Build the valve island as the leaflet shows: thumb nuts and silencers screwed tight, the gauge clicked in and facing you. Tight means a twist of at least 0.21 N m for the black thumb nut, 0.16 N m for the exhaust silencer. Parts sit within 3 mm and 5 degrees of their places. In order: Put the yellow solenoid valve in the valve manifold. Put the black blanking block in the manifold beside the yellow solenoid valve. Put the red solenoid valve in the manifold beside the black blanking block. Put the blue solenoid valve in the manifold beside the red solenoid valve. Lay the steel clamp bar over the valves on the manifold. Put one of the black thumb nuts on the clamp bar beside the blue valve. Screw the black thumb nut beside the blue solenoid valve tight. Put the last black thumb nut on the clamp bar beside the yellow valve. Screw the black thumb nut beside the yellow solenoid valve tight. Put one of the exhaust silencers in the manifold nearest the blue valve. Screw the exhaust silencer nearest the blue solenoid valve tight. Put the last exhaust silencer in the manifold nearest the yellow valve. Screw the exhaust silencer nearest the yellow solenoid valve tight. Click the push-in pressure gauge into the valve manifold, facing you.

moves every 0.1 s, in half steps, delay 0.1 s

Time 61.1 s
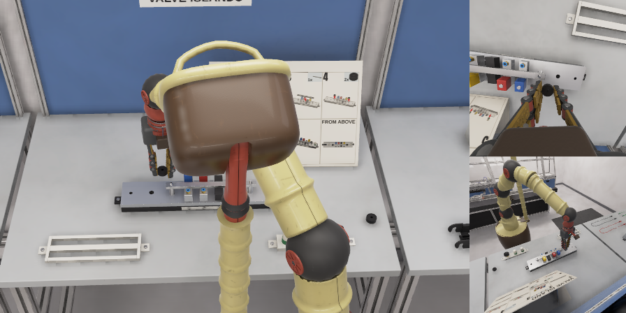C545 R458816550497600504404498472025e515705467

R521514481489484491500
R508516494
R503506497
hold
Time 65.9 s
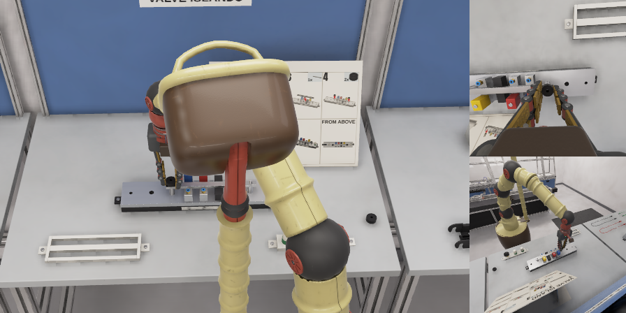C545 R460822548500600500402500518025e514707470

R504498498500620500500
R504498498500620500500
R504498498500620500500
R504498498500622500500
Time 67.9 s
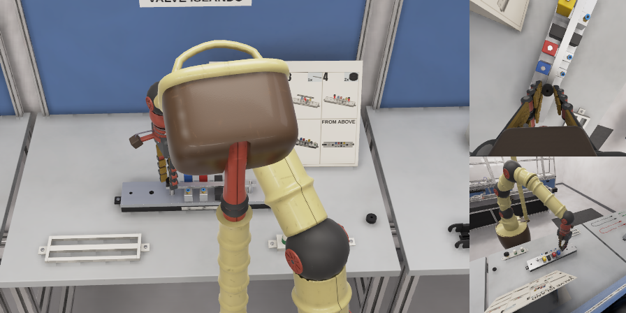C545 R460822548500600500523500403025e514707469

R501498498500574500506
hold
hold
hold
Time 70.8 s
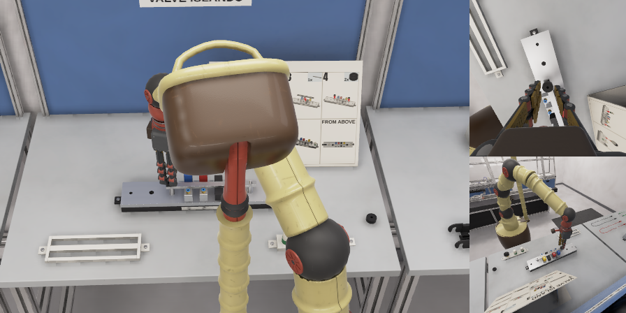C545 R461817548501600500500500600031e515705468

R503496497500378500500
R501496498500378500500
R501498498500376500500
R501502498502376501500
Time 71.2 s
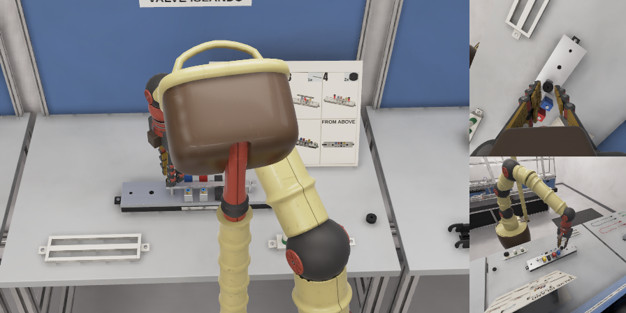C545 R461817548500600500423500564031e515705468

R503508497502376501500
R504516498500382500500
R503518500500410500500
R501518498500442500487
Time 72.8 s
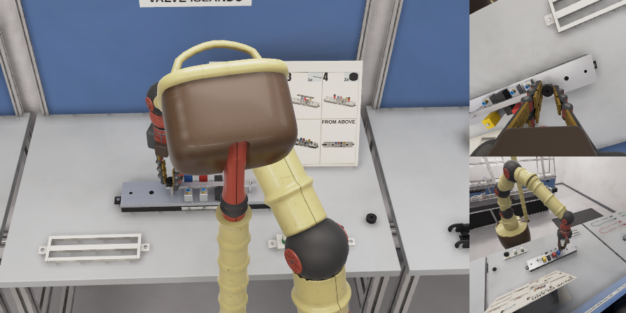C545 R461822548500600500412500548025e514706469

R503496497500622500500
R503496497500622500500
R503496497500620500500
R503496497500620500500
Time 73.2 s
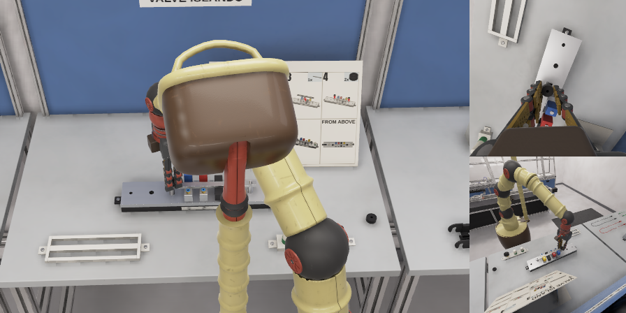C545 R461822548500600501480499598025e514706469

R503496497499620502500
R503496497499620502500
R503496497499620502500
R503496497499622502500
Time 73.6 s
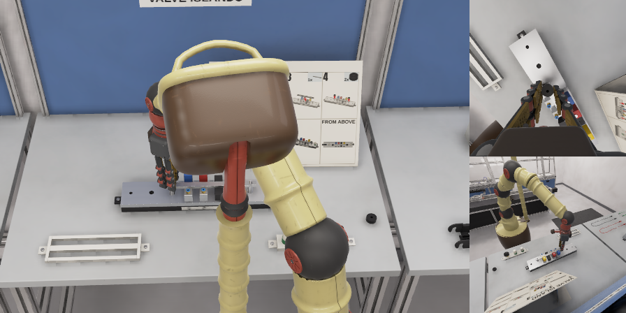C545 R461822548501600500561499579025e514706469

R503496497499622502500
R501496498499620502500
R501496498499620502500
R501496498499622502500
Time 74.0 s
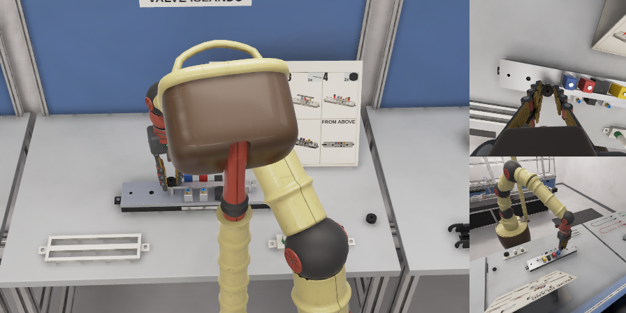C545 R461822548501600500600499506025e514707470

R501496498500622500500
R501496498500620500500
R501496498500620500504
R503496500500620500500
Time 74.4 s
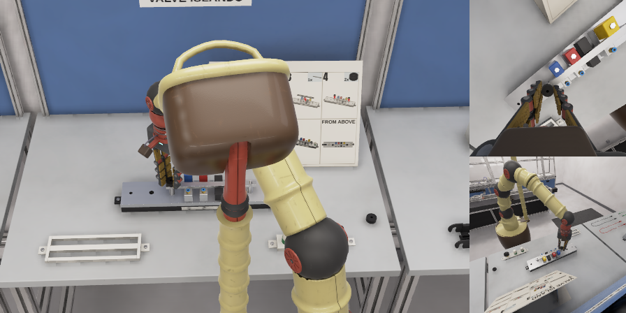C545 R461823548500600499569499428025e514707470

R503496500500620500500
R503496500500614500514
R503496500500574500506
hold
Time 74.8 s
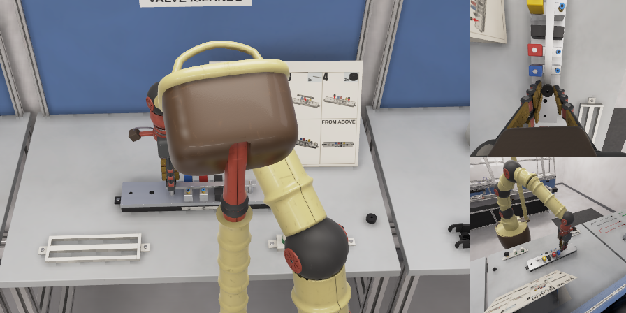C545 R461823548500600500495500400032e514707470

R503496497500504500500
hold
hold
hold
hold
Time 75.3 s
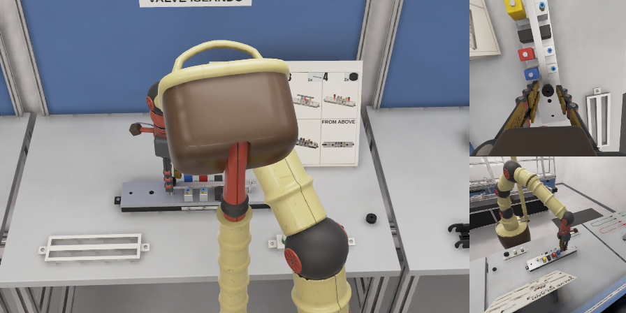C545 R461822548500600500490500401039e514707470

hold
hold
hold
hold
R503486497500484500500
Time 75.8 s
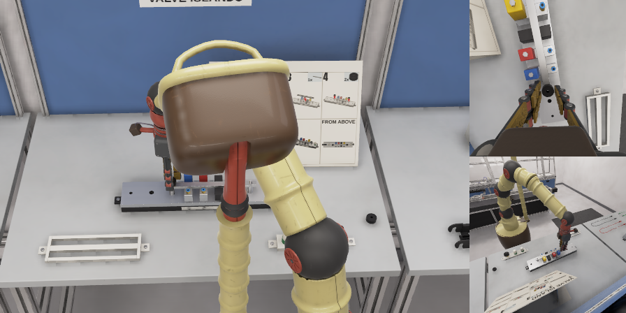C545 R461822548500600500490500401031e514707470

R503476497502464501500
R501470498502428501500
R503476497500396500500
R501482498500380500500
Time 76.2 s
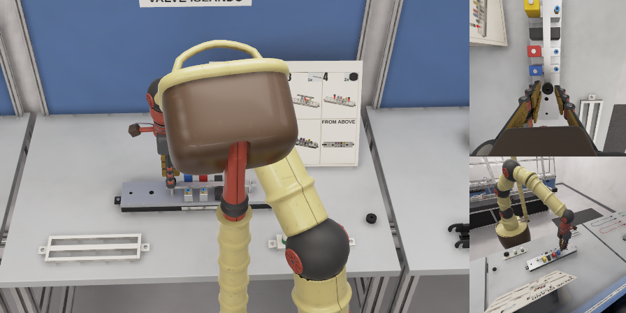C545 R461818548499600500526500403031e515705468

R501490498500376500500
R503492500500376500500
R504496498500376500500
R504496498500376500500
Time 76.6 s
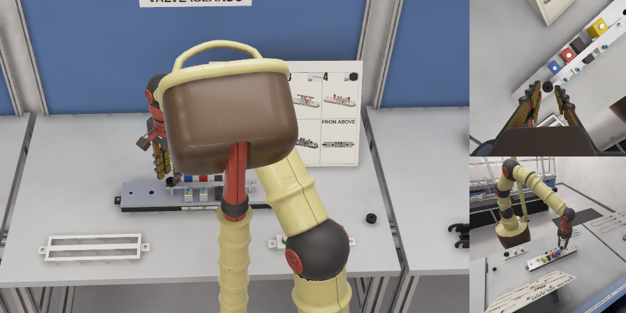C545 R461817548500600499591500458031e515705468

R503496497500376500500
R501496498502376501500
R501496498502376501500
R503496497500376500500
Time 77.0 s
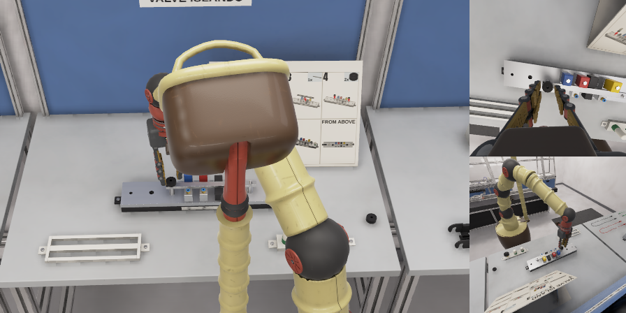C545 R461817548500600500590500544031e515705468

R503496497500376500500
R501498498500376500500
R501496498502376501500
R501496498502376501500
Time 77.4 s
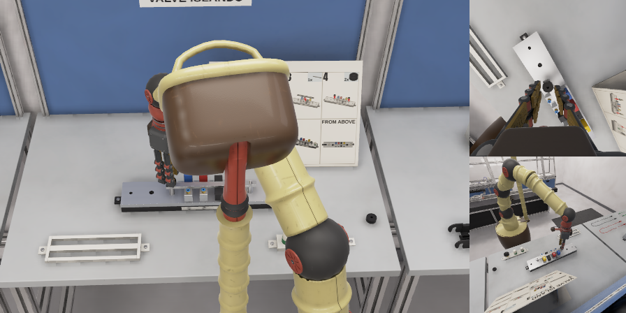C545 R461817548501600499523500597031e515705468

R504496498502376501500
R504496498500376500500
R501496498500376500500
R501498498502376501500
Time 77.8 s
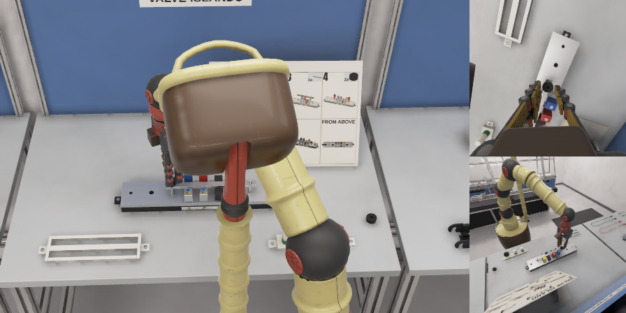C545 R461817548500600500439500579031e515705468

R503502497502376501500
R503508497502376501500
R501516498500382500500
R501520498500410500500
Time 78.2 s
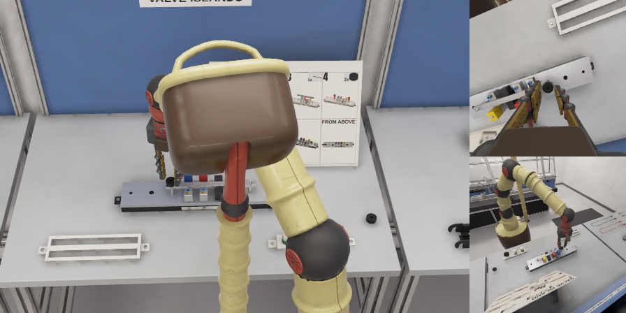C545 R461819548500600500400500503031e515706469

R501520498500444500487
R503510497502472501500
R504500498502488501500
R504494498
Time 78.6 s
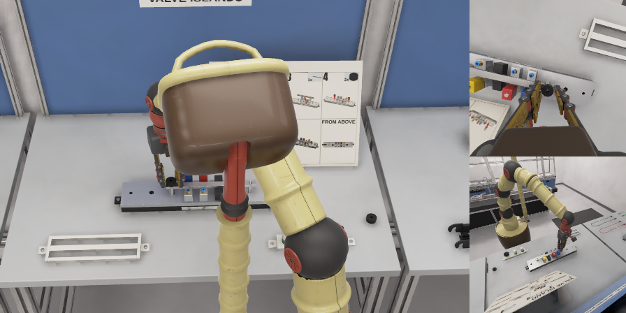C545 R461823548500600500406500466031e514706469

hold
hold
hold
hold
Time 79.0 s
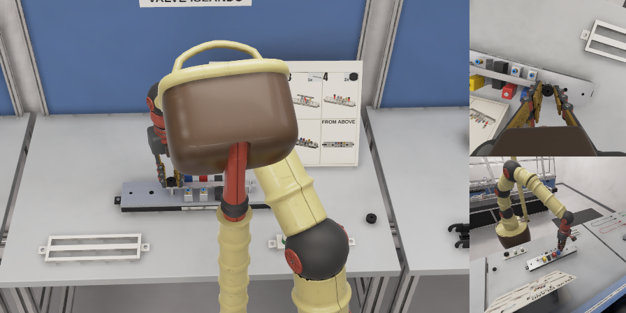C545 R461822548500600500406500466025e514706469

hold
R501498498500548500500
R501498498500596500500
R501498498500618500500
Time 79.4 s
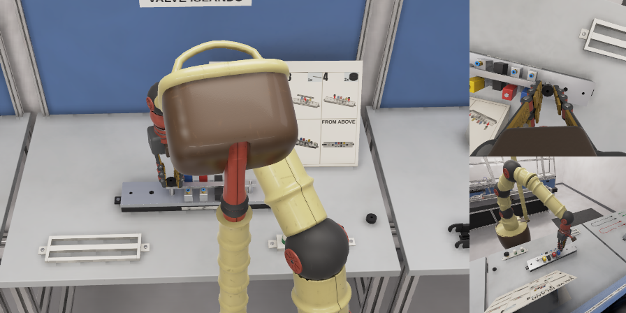C545 R461822548500600500401500487025e514706469

R503498500500620500500
R503498500500620500500
R504498498500620500500
R504498498500620500500
